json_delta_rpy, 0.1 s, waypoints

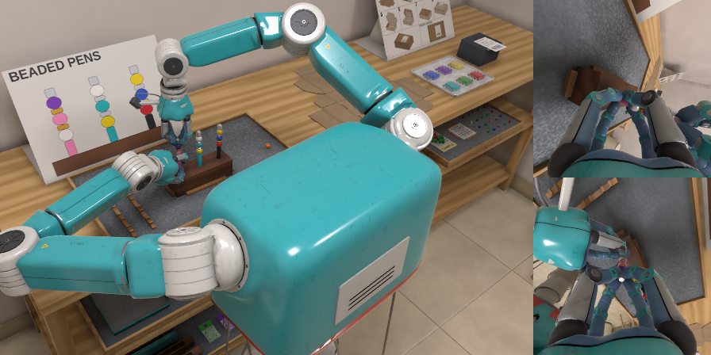R 467 35 179, -1 0 -100, 22 -98 0, 7, tips 0 -10 123, 10 0 123, 0 10 123, -11 0 123. L 467 42 102, 40 -75 -53, 81 2 59, 10, tips 0 10 123, 9 0 123, 0 -14 122, -17 0 123. Base. Camera -418 564 930, 56 -52 -65, -65 -76 6

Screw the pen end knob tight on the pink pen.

{"right": {"position": {"x": -0.6, "y": 0.3, "z": 0.6}, "rotation": {"roll": -0.1, "pitch": -0.4, "yaw": -16.8}, "grip": 0.00, "thumb": {"thumb_x": 0.0, "thumb_y": 8.3, "thumb_z": -4.8}, "index": {"index_x": -12.0, "index_y": 0.0, "index_z": -6.8}, "middle": {"middle_x": 0.0, "middle_y": -12.2, "middle_z": -7.2}, "ring": {"ring_x": 12.0, "ring_y": 0.0, "ring_z": -6.7}}, "left": {"position": {"x": 0.9, "y": 0.1, "z": 1.1}, "rotation": {"roll": -0.2, "pitch": -0.1, "yaw": 0.1}, "grip": 0.00, "thumb": {"thumb_x": 1.0, "thumb_y": -6.4, "thumb_z": -3.5}, "index": {"index_x": -8.2, "index_y": -1.0, "index_z": -4.3}, "middle": {"middle_x": 3.0, "middle_y": 9.5, "middle_z": -5.2}, "ring": {"ring_x": 9.7, "ring_y": -4.0, "ring_z": -4.9}}, "base": {"forward": -0.2, "left": 0.0, "turn_left": 0.0}}
